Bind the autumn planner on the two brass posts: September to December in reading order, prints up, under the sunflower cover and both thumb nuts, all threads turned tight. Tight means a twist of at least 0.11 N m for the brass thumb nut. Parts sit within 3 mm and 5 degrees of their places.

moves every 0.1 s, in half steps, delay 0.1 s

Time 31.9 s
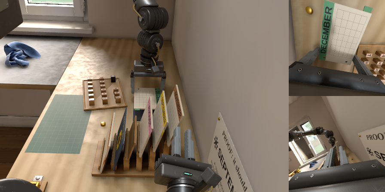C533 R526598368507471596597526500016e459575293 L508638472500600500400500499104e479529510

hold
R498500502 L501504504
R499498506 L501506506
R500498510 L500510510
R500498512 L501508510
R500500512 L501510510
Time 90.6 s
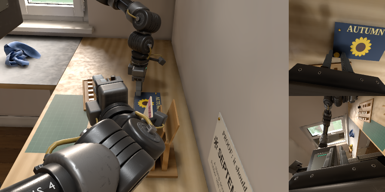C533 R477570374461500592500600500016e455548264 L500642479500600500507500400026e463551522

L498500500500480500500
L498502500500536500500
L500502500500582500500
L500502500500604500500
L500502500500616500500
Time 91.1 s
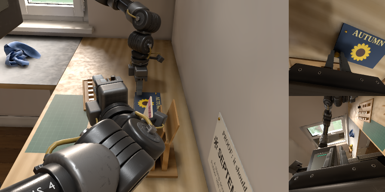C533 R477570374461500592500600500016e455548264 L500642479500600500496500400017e464550522

L500502500500620500500e512480498
L500502500500620500500
L500502500500618500500
L500502500500616500500
L500502500500618500500
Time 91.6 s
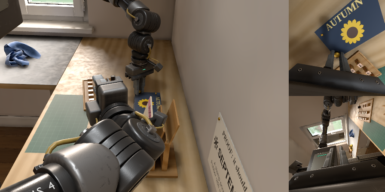C533 R477570374461500592500600500016e455548264 L500642479500600500414500449017e466546522

L500502500500618500500e512480496
L500500500500618500500
L500502500500616500500
L500502500500618500500
L500500500500618500500
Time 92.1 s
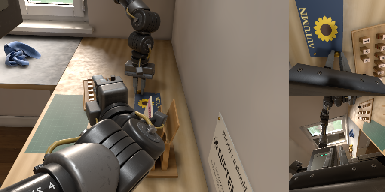C533 R477570374461500592500600500016e455547264 L500642479500600500410500543017e468542521

L500500500500618500500e513478494
L500502500500618500500
L500502500500618500500
L500500500500618500500
L498500500500618500500
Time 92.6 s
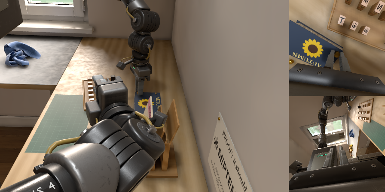C533 R477570374461500592500600500016e455547264 L500642479500600500486500599017e471537520

L498500500500618500500e513478492
L500500500500618500500
L500500500500618500500
L500500500500618500500
L500500500500618500500
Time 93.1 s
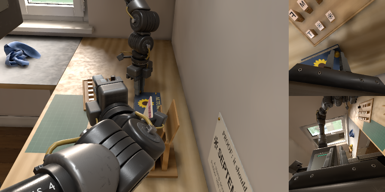C533 R477570374461500592500600500016e455548264 L500642479500600500575500567017e474532517

L500500500500618500500e505492495
L500500500500618500500
L500500500500614500500e498506500
L500500500500602500500
L500500500500580500500
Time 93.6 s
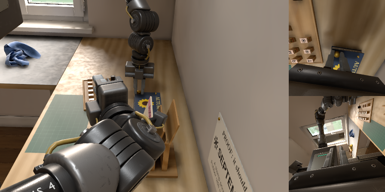C533 R477570374461500592500600500016e455547264 L500642479500600500597500476017e474532517

L500500500500548500500
hold
hold
hold
L500500500500474500510
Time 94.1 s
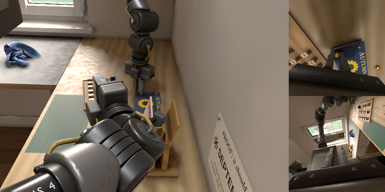C533 R477570374461500592500600500016e455547264 L500642479500600500586500449017e475531516

L500500500500444500509
L500500500500414500500
L500500500500394500500
L500500500500386500500
L498500500500382500500
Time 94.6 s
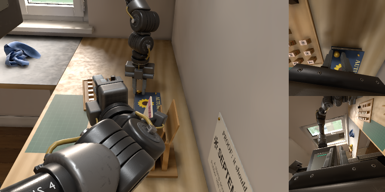C533 R477570374461500592500600500016e455547264 L500642479500600500600500507026e473535518

L498500500500382500500e491514507
L500500500500382500500
L500500500500382500500
L500500500500384500500
L500500502500382500500
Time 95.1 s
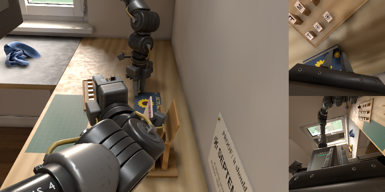C533 R477570374461500592500600500016e455548264 L500642479500600500549500587026e470539520

L500500500500382500500
L500500500500382500500
L500500498500384500500
L500500500502382500500e494514501
L500500500500382500500
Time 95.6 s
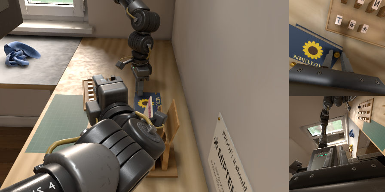C533 R477570374461500592500600500016e455548264 L500642479500600500455501589026e467544521

L500500500500384500500
L498500500500384500500
L498500500500382500500
L500500500500382500500
L500500500500382502500e494512499
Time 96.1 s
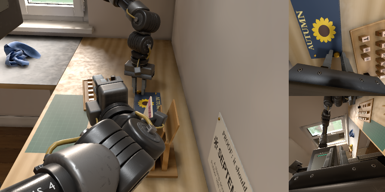C533 R477570374461500592500600500016e455548264 L500642479501600500401501512026e465548522

L500500500500382500500
L500500500500382500500
L500500500500382500500e498506500
L500500500500382500500e504496499
L500498500500382500500
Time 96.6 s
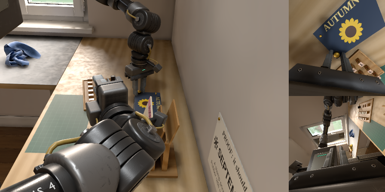C533 R477571374461500592500600500016e455548264 L500643479500600500435500424026e464550522

L500500500500382500500e502496500
L498500500500386500500
L500500500500398500500
L498500500500424500474
L500500500500480500500
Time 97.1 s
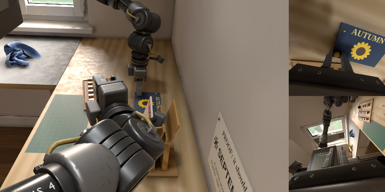C533 R477570374461500592500600500016e455548264 L500643479500600500522500402026e463551522

L500498500500536500500e506490499
L500500500500582500500
L500500500500604500500
L500500500500614500500
L500500498500616500500e512480498
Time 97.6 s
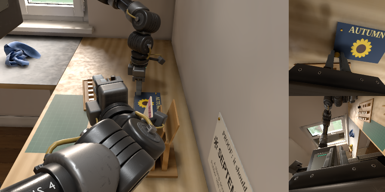C533 R477570374461500592500600500016e455548264 L500642479500600500476500403017e464549522

L500500498500618500500
L500500498500618500500
L500500498500618500500
L500500498500616500500
L500500498500618500500e513480494
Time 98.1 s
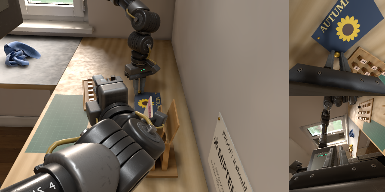C533 R477570374461500592500600500016e455548264 L500642480500600500406500466017e467544521

L500500498500618500500
L500500498500618500500
L500500498500618500500
L500500498500618500500
L500500498500620500500e515478492
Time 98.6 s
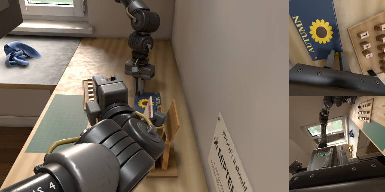C533 R477570374461500592500600500016e455547264 L500643479500600500420500560017e469540521

L498500498500616500500
L498500498500616500500
L498500500500618500500
L500500500500618500500
L500500500500618500500e516476487
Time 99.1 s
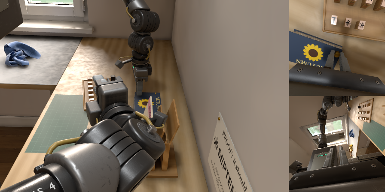C533 R477570374461500592500600500016e455548264 L500643479500600500506500600017e472535519

L500500500500618500500
L500500500500618500500
L500500502500618500500e504492497
L500500502500618500500
L500500502500616500500e500500500
